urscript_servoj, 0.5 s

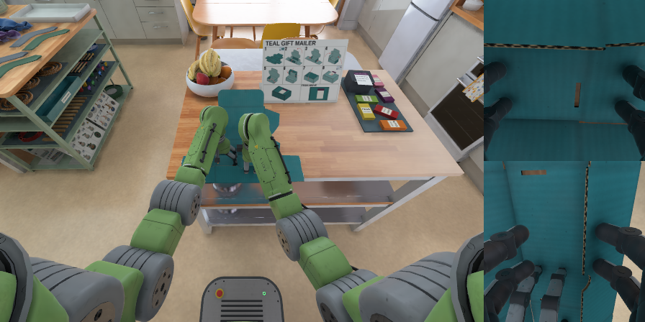R joints -20 4 48 59 133 123 -24, 565 -35 64, 21 0 -98, -98 0 -21, 56, tips 18 -38 146, 18 34 146, -18 35 146, -18 -37 146. L joints -12 19 45 30 38 -115 -40, 600 91 16, 1 0 -100, -1 100 0, 99, tips 18 57 146, 18 -58 146, -18 -58 146, -18 58 146. Torso joints 793. Base. Head 0 55. Camera 100 0 729, 58 0 -82, 0 -100 0
servoj([-0.3563, 0.0647, 0.8423, 1.0228, 2.3231, 2.1522, -0.4116]) # right
rq_move(141) # right
set_thumb([0.018, -0.038, 0.146]) # right
set_index([0.018, 0.034, 0.146]) # right
set_middle([-0.018, 0.035, 0.146]) # right
set_ring([-0.018, -0.037, 0.146]) # right
servoj([-0.2016, 0.3322, 0.7931, 0.5196, 0.6636, -2.0005, -0.6943]) # left
rq_move(54) # left
set_thumb([0.018, 0.057, 0.146]) # left
set_index([0.018, -0.058, 0.146]) # left
set_middle([-0.018, -0.058, 0.146]) # left
set_ring([-0.018, 0.058, 0.146]) # left
set_torso([0.793])
set_base([0.000, 0.000, 0.0000])
set_head([-0.0006, 0.9591])

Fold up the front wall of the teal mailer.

servoj([-0.4430, -0.3036, 0.9892, 1.3402, 2.2393, 2.2186, -0.3846]) # right
rq_move(137) # right
set_thumb([0.018, -0.038, 0.147]) # right
set_index([0.018, 0.037, 0.146]) # right
set_middle([-0.018, 0.036, 0.146]) # right
set_ring([-0.018, -0.038, 0.146]) # right
servoj([-0.1999, 0.3424, 0.7545, 0.5126, 0.6489, -1.9693, -0.7227]) # left
rq_move(56) # left
set_thumb([0.018, 0.056, 0.146]) # left
set_index([0.018, -0.058, 0.148]) # left
set_middle([-0.018, -0.058, 0.147]) # left
set_ring([-0.018, 0.056, 0.148]) # left
set_torso([0.792])
set_head([0.0019, 0.9582])
